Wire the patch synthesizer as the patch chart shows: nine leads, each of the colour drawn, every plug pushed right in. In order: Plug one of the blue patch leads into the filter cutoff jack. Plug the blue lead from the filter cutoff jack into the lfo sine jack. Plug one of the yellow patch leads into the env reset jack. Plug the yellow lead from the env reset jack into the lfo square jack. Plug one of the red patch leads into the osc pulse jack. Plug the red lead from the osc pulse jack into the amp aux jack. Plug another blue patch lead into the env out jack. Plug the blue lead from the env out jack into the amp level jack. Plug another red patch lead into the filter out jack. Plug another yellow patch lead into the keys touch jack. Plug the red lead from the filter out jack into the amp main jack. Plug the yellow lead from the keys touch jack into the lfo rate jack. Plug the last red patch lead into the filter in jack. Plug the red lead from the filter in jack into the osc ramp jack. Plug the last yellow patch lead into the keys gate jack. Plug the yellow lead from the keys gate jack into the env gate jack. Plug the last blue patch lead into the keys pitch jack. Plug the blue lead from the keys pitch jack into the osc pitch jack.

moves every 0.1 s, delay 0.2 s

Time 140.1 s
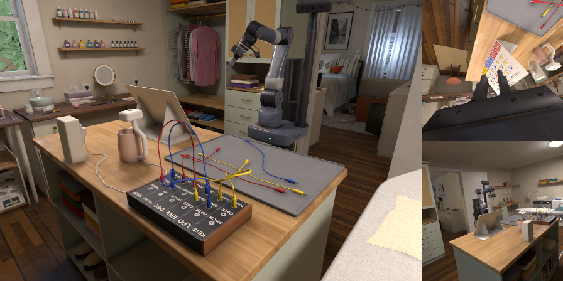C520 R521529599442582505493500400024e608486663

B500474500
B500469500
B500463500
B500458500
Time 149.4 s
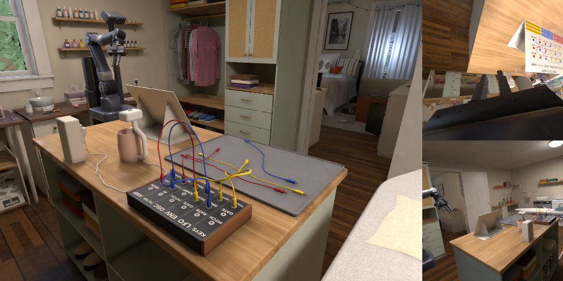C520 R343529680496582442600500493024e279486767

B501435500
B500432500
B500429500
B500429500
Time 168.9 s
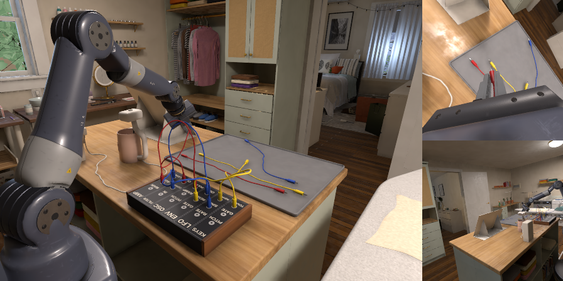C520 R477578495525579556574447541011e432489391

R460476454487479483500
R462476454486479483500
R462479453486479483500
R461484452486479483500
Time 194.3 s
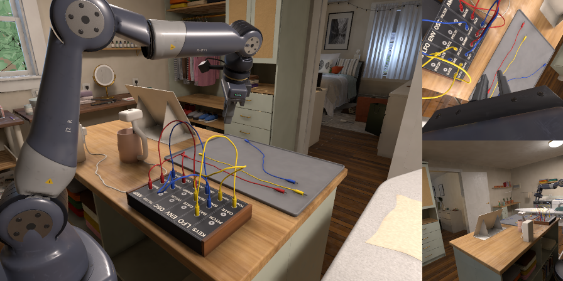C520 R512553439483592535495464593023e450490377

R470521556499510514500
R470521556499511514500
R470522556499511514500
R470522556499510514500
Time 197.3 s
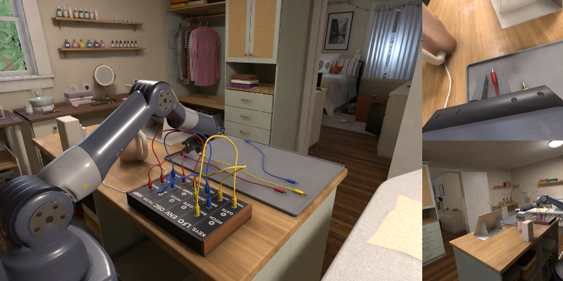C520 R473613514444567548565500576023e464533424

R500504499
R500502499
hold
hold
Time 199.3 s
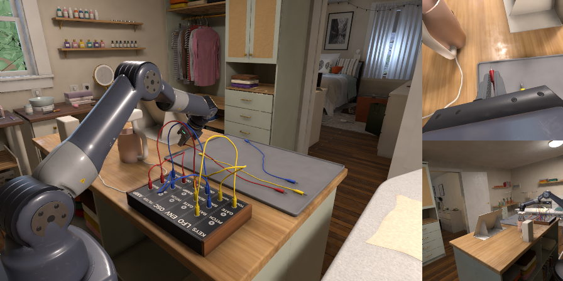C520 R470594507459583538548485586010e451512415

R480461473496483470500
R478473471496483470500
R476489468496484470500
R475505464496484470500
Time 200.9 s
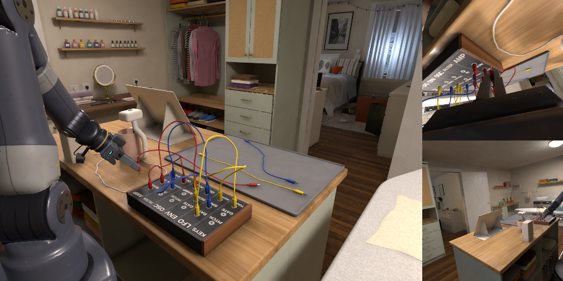C520 R445593432559574532454499589010e417482360

R544506487
R536505494500501499500
R522504498
R510501500500500499500
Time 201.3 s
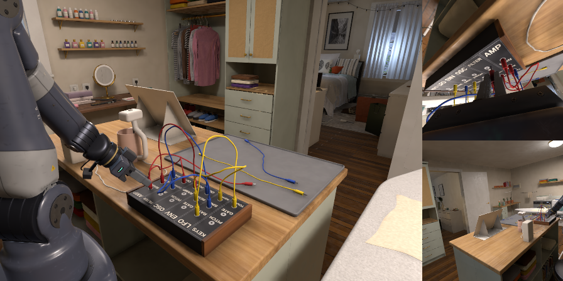C520 R460597421559575531454499589010e418482357

hold
hold
R500500500
hold
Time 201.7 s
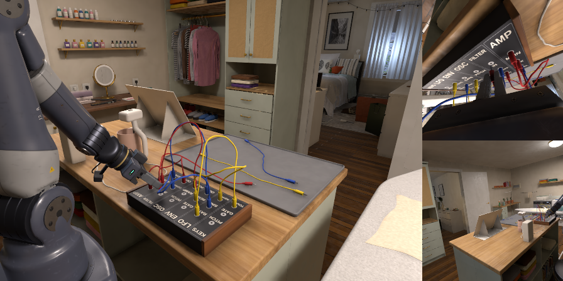C520 R464597420559574531454500589010e418482359

hold
hold
hold
R501500500
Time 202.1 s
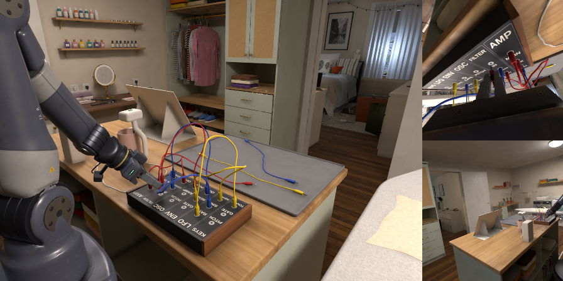C520 R464597420559574531454500589010e418482359

hold
R501500500
hold
R500500500
R500500500
hold
R501502501
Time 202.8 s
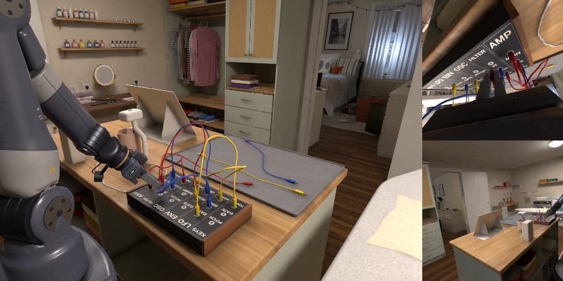C520 R464598421559574531454500589010e418482359

R501504502501500500500
R501505501
R501505500
R500505499
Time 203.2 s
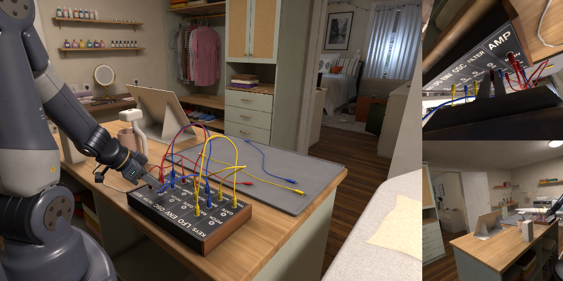C520 R464599421559574531454499589010e419482362

R500506499
R501506500
R501506500
R500506500
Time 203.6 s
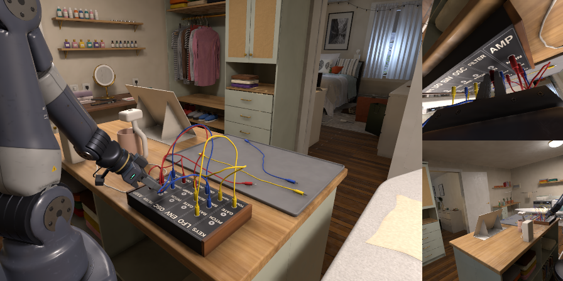C520 R464601421560574531454500589010e420482365

R500507500
R501508500499500501500
R501509500
hold
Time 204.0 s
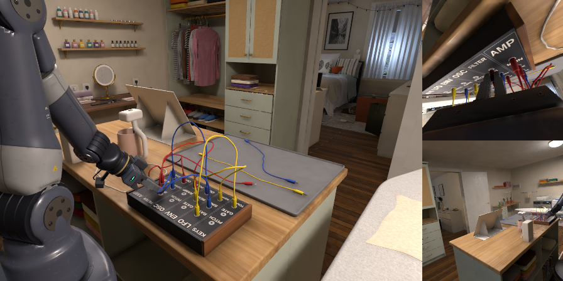C520 R464603421560574531454500589010e421482368

hold
R501504500
R501502500
hold
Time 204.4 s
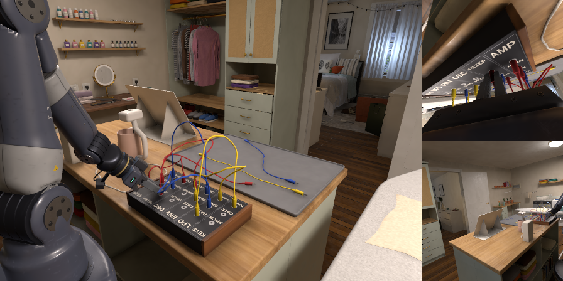C520 R464603421560573531454500589010e421482369

R501501500500500501500
hold
hold
R501500500500500500500
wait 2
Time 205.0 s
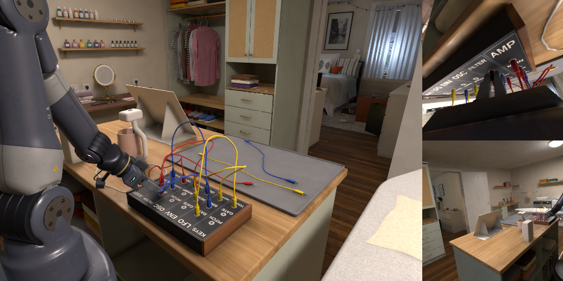C520 R464603421560574531454500589010e421482368

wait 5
R500500500500500500513
hold
R500501500501500501500
hold
R498497498500500500500
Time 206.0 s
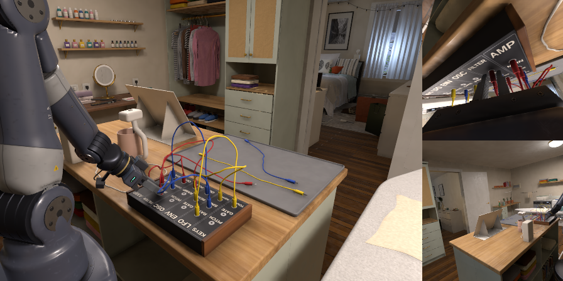C520 R464603421559574531454499589023e421482368

R490487494
R482475490
R476462486
R476453486
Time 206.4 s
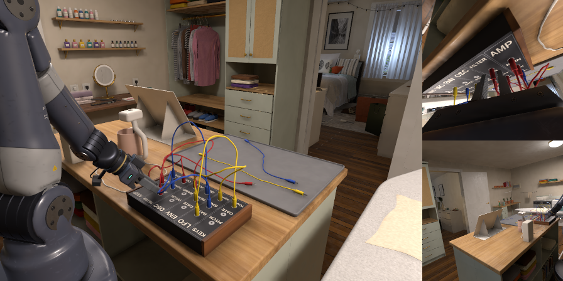C520 R460597419560574531454499589023e418482357

R487446491499500501500
R501443498497499501500
R513445503493494500500
R521451507489490498500
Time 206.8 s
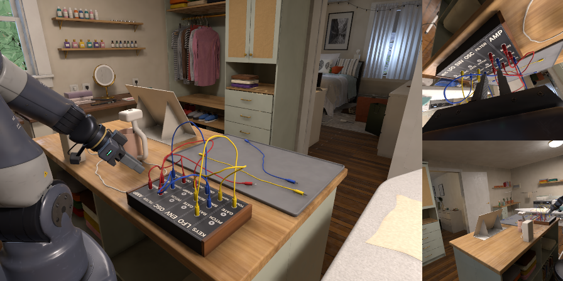C520 R454575416560574531453500589023e416487325

R524459509485486497500
R527466512482483497500
R533472515479480496500
R540477520478478496500
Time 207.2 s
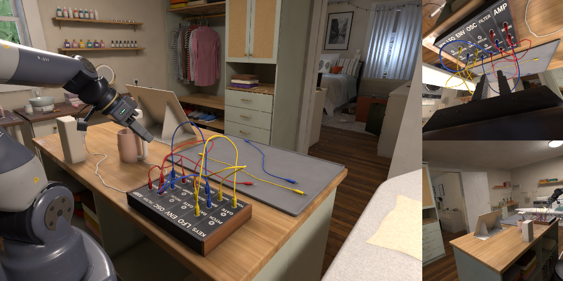C520 R464556420556578527437519576023e409487325

R546484525477477496500
R552490529475476495500
R554494531475476495500
R555495532475476495500
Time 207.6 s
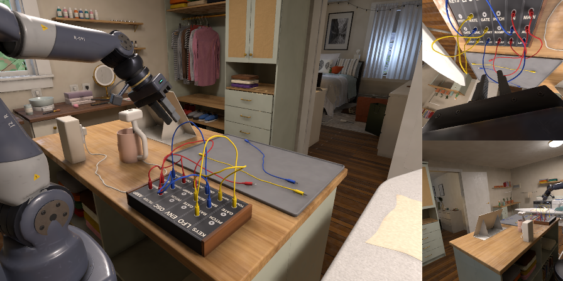C520 R484549430553583517419544540023e413482347

R555497532475475495500
R555503530474474495500
R552516524473473494500
R549530519471472494500
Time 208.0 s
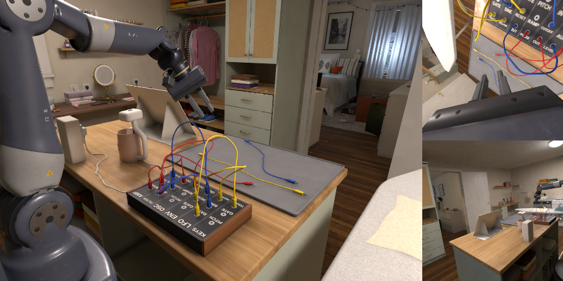C520 R508548444554584504417554489023e428484372

R543543512472472494500
R537551507473473494500
R532554504474474494500
R527556505474475495500
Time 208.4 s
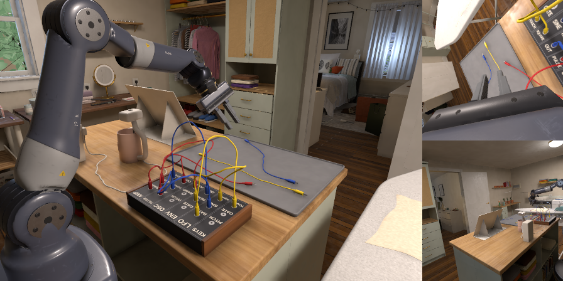C520 R527566449560579493436544437023e442491389

R520557504474475495500
R514559503474475495500
R507557503478477495500
R502553503483482496500
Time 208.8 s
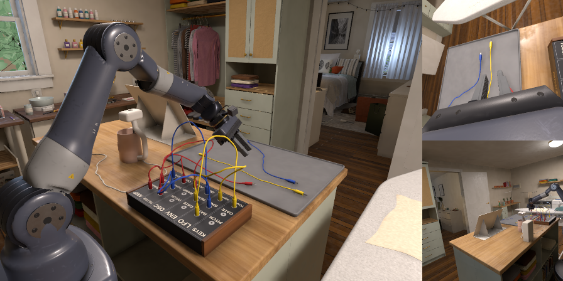C520 R537591451569571487467516407023e453502402

R498541502490489498500
R498527501
R499513499
hold
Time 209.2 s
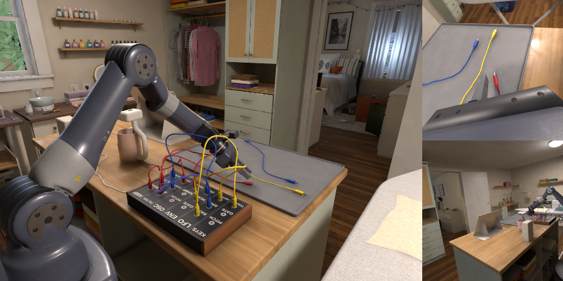C520 R537609452573567488484500401023e457510410

R499499499
hold
hold
hold
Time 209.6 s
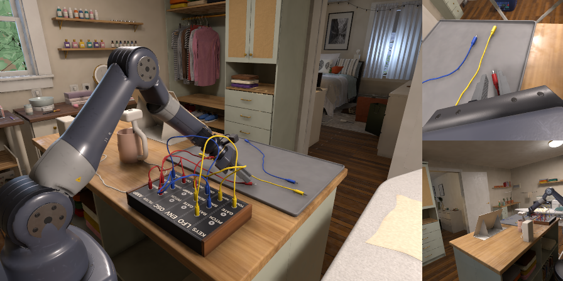C520 R537610452573567488484500401023e457511410

hold
hold
R499498498
hold
hold
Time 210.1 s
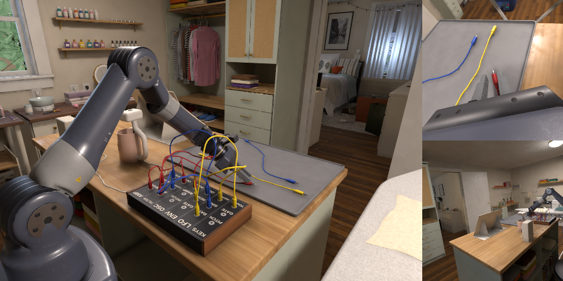C520 R537610452573567488484500401023e457511410

hold
R499504499
R498509499
R498509499
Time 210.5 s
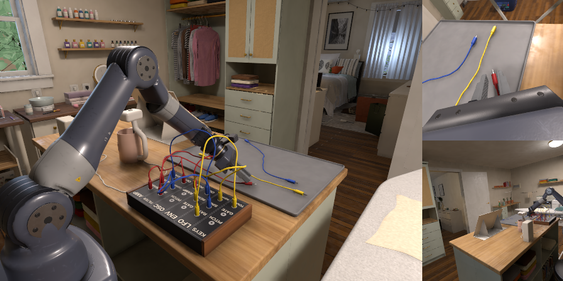C520 R537610452573567488484500401023e457511410

R499507499
R500506498
R500505499
R500503499500499500500
